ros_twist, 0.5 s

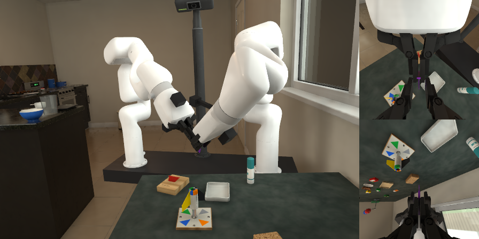R 487 89 240, 31 61 -73, -81 57 13, 3. L 510 126 221, -48 -55 -68, -82 56 12, 24. Camera 1224 276 454, -94 -28 -22, -27 96 -6

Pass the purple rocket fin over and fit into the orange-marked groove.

right_twist: {linear: {x: 0.000, y: 0.000, z: 0.000}, angular: {x: 0.00, y: 0.00, z: 0.00}}
right_gripper: {position: 0.000}
left_twist: {linear: {x: 0.000, y: 0.000, z: 0.001}, angular: {x: 0.00, y: 0.00, z: 0.00}}
left_gripper: {position: 0.000}
